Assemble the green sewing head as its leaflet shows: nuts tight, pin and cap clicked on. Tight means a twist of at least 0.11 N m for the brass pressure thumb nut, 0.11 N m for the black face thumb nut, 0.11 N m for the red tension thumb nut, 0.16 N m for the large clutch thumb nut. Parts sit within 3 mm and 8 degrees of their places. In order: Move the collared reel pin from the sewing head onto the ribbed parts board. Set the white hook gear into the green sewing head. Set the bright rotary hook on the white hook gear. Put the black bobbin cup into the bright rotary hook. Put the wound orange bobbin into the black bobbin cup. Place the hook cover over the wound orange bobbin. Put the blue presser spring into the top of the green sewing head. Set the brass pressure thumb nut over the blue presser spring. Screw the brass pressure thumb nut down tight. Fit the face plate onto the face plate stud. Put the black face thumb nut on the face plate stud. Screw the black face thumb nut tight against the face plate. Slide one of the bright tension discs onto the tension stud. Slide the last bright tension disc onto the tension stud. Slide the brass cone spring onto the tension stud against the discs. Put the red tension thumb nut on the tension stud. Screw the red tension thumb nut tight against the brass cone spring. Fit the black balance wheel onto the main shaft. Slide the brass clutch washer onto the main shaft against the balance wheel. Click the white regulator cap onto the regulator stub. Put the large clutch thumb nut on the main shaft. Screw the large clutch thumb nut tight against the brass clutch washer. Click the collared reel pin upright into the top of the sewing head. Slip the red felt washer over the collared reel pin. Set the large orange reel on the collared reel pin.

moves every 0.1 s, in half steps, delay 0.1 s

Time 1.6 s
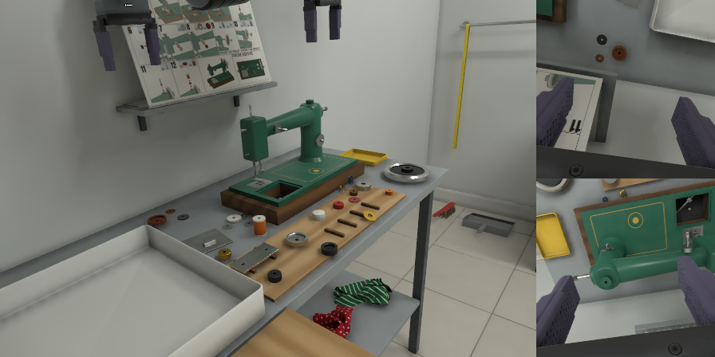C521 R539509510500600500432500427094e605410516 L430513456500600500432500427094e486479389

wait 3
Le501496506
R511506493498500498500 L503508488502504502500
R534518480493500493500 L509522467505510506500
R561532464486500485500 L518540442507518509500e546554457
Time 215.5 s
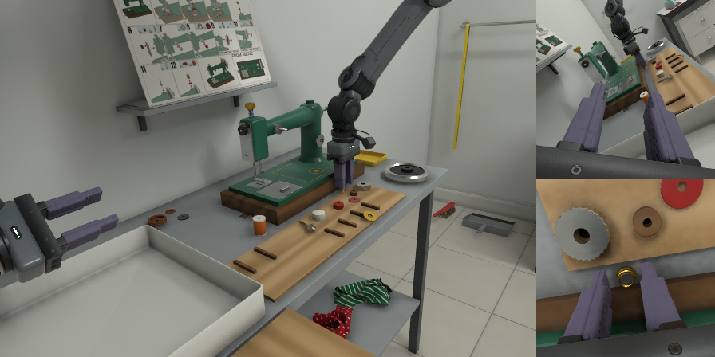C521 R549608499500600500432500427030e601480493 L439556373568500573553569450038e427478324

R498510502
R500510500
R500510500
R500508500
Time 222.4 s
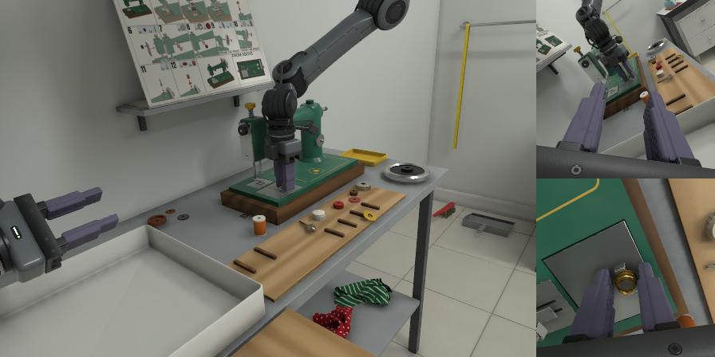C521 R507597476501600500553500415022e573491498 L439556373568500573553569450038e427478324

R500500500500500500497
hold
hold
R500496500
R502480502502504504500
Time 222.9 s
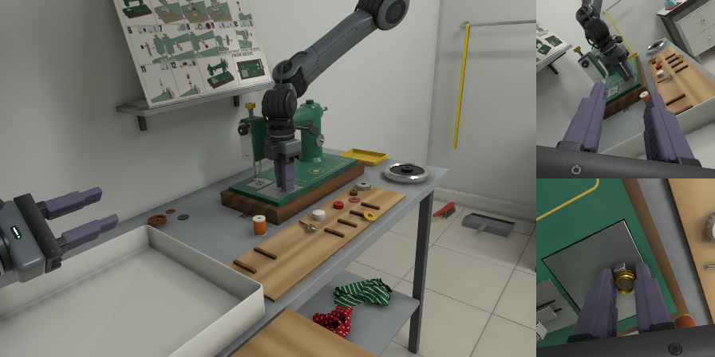C521 R507596476501600500553500415021e573491498 L439556373568500573553569450038e427478324

R504468502503510508500
R504474502502518514500
R500486502502526520500
R502490502502530522500
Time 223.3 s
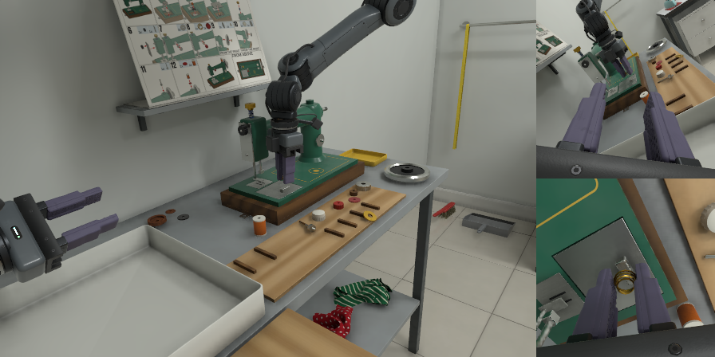C521 R507591476492600502544505410021e582487499 L439556373568500573553569450038e427478324

R500488502502530522500
R500488504501530524500
R502488502499530524500e535480504
R504488504499530524500
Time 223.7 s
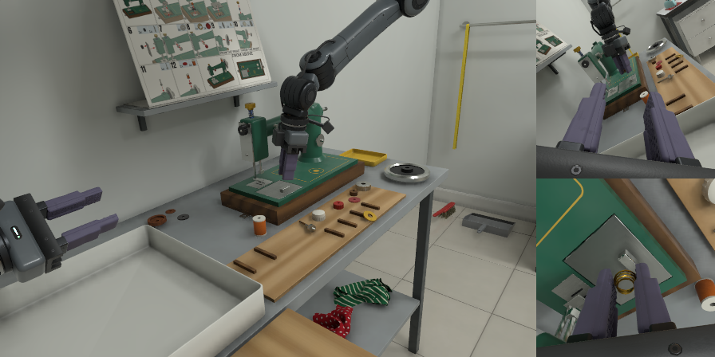C521 R508589477476597506520511403021e590483500 L439556373568500573553569450038e427478324

R502488504497528525500
R502488504495528525500
R502486504495528525500
R502486502495528525500
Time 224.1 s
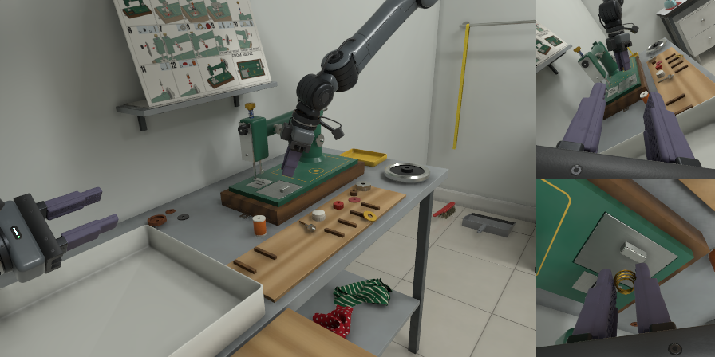C521 R508586477461591510496510401021e597480498 L439556373568500573553569450038e427478324

R504486502493526525500
R504486504491526527500
R502486504491526527500
R502488502489524525500
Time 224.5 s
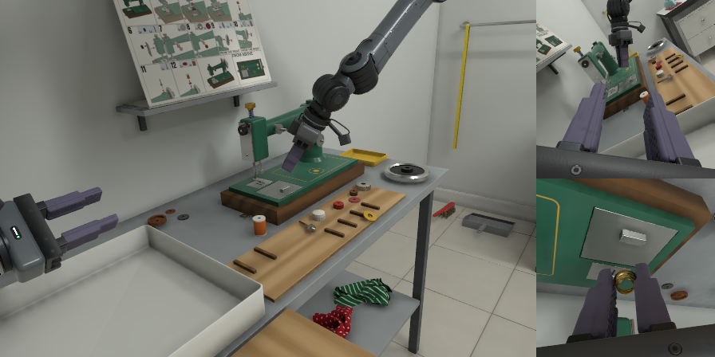C521 R509583478446583515475501403021e603479494 L439556373568500573553569450038e427478324

R502486502487524526500
R504486504487522528500
R504488502487522528500
R502490502488518521500
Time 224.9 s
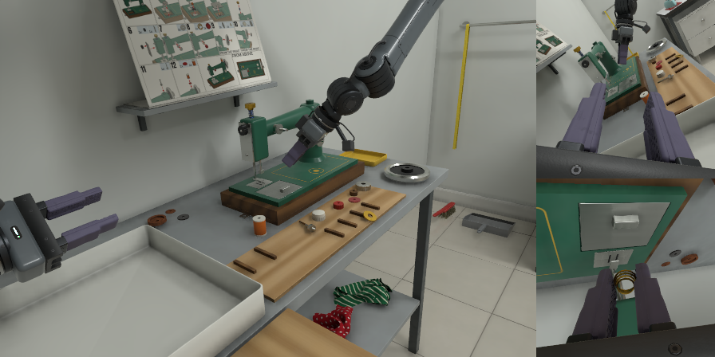C521 R510580479433572518459484410021e606478491 L439556373568500573553569450038e427478324

R502490500492512515500
R502492504493510513500
R502494502492510515500
R504490502490516519500
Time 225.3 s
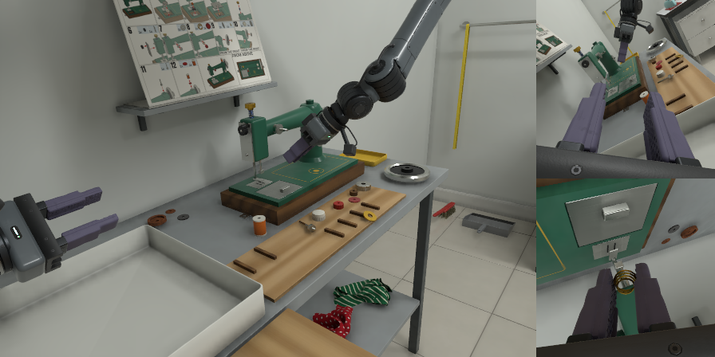C521 R510578479427566520454474415021e607478489 L439556373568500573553569450038e427478324

R506488503488522521500
R509486505489526523500
R507484505489528523500e502512468
R509486505491528523500
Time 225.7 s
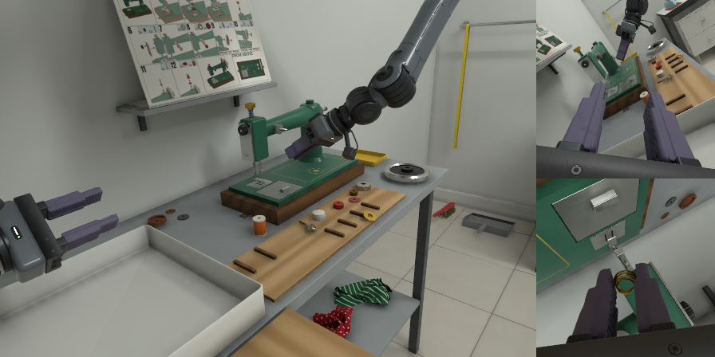C521 R512575480421554528445457428021e609480482 L439556373568500573553569450038e427478324

R509486507491528525500
R511486505489526525500
R509486505489524525500
R509486507489524527500
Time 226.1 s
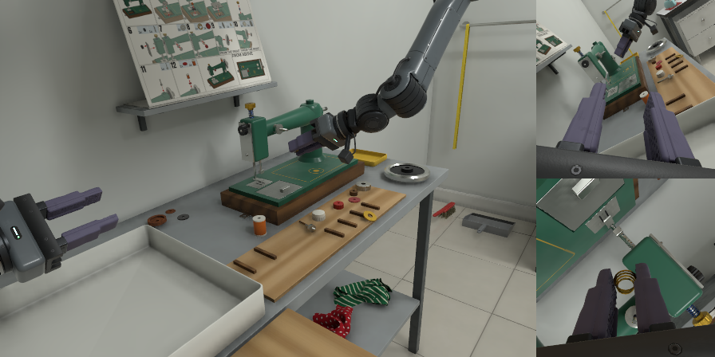C521 R514571481419541541442441444021e610483473 L439556373568500573553569450038e427478324

R509486505489524527500
R509486505489522527500
R511486505489520529500
R511486505489520531500
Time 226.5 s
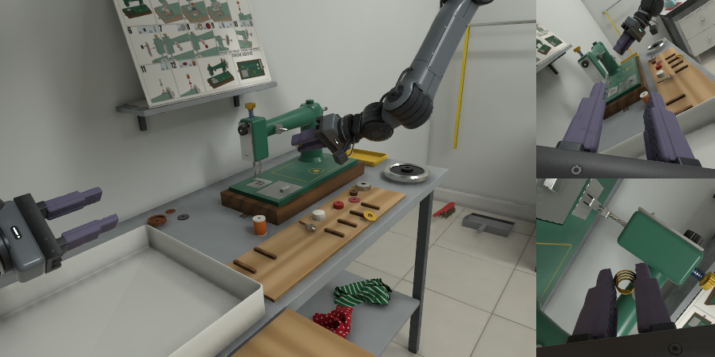C521 R516568483419528552448424460021e608486462 L439556373568500573553569450038e427478324

R511488505489518531500
R507488505489518531500
R507488505491516531500
R504490504493512527500
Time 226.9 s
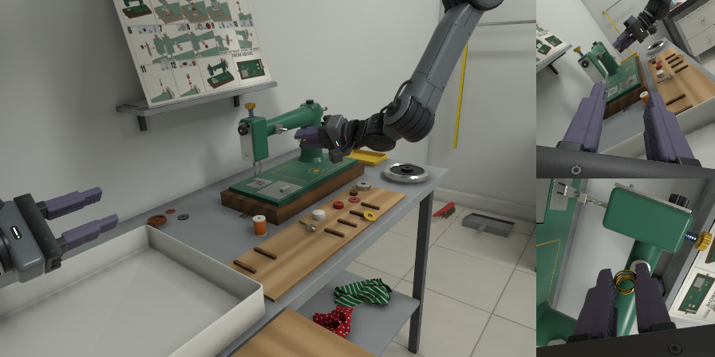C521 R518565484422513561464411473021e604489451 L439556373568500573553569450038e427478324

R502494504494510521500
R502494504494510519500
R502494504496508519500e478512480
R495492513497506512500
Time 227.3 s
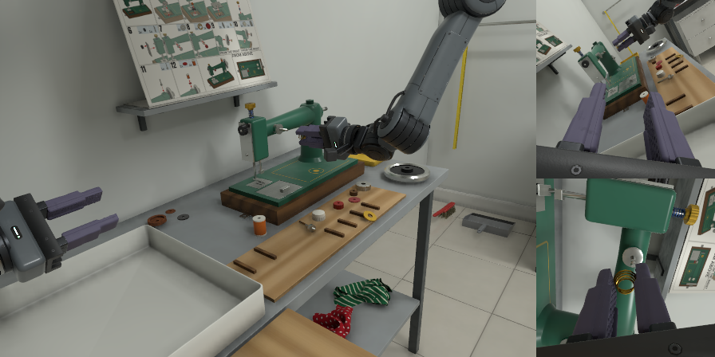C521 R519564484425504566476405479021e600491446 L439556373568500573553569450038e427478324

R489490523497502508500
R492494519
hold
hold
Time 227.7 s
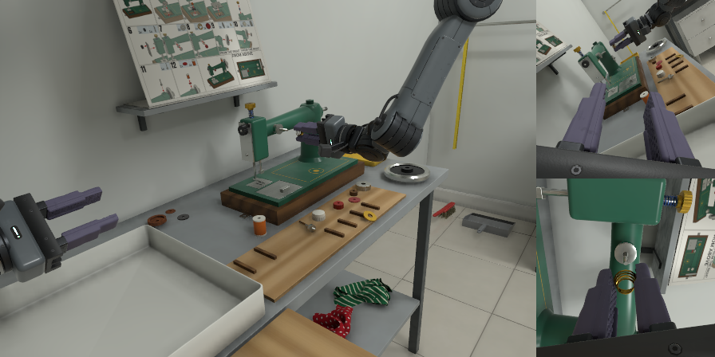C521 R517562488426500568483403481021e598493446 L439556373568500573553569450038e427478324

hold
hold
R487500510500502500495
R474498519
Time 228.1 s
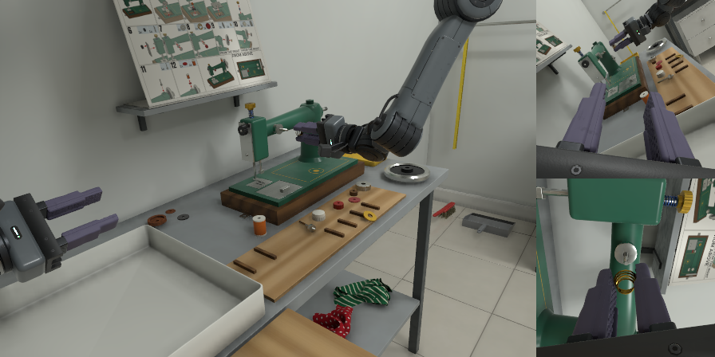C521 R517562488426500568482403481021e598492446 L439556373568500573553569450038e427478324

R472498523
R478500521
R484500516
R487500512
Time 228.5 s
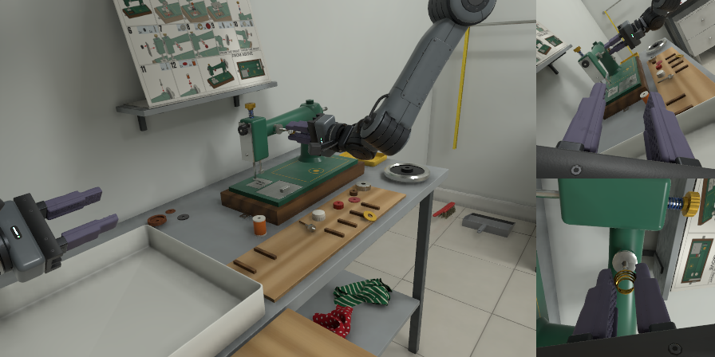C521 R512562492427500568482403481020e596494449 L439556373568500573553569450038e427478324

R493500507
hold
hold
hold
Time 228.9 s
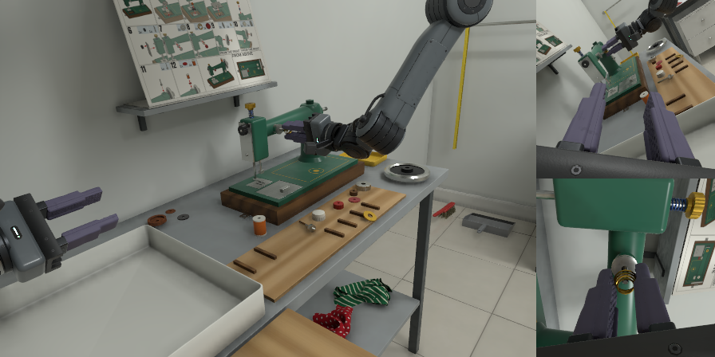C521 R510562494427500568482403481020e596494450 L439556373568500573553569450038e427478324

R491500509
R482500518
R480500518
R483500514
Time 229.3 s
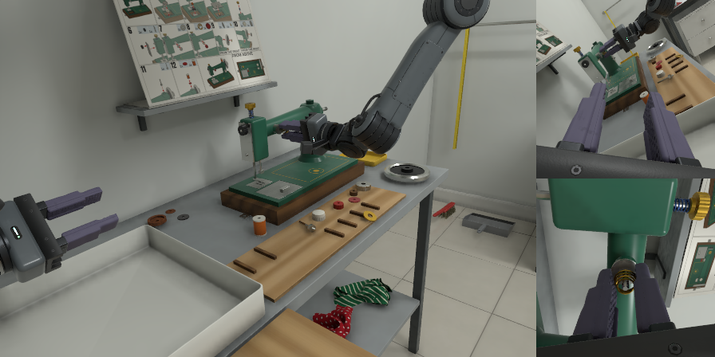C521 R508562496427500568482403481020e595495451 L439556373568500573553569450038e427478324

R491500507
hold
hold
R500500500500500500515
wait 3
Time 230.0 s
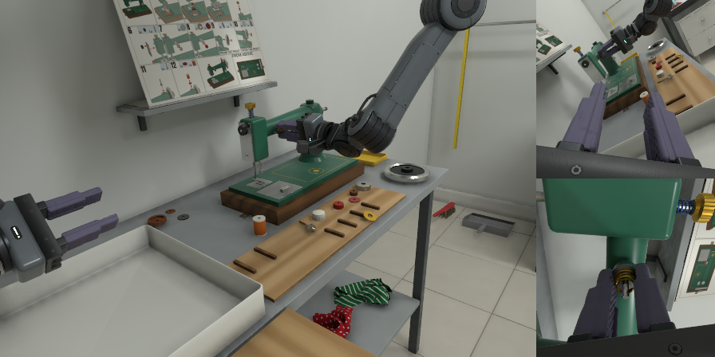C521 R506562497427500568482403482020e594495452 L439556373568500573553569450038e427478324

hold
hold
R511500489
R533500470
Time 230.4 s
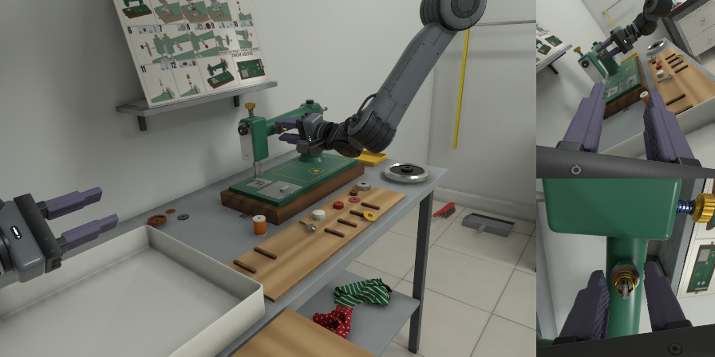C521 R506562497427500568482403481035e594495451 L439556373568500573553569450038e427478324

R546502459500500496505
R544504459495500489500e536478496
R537506468492500479500e546472515
R533508474487498471500
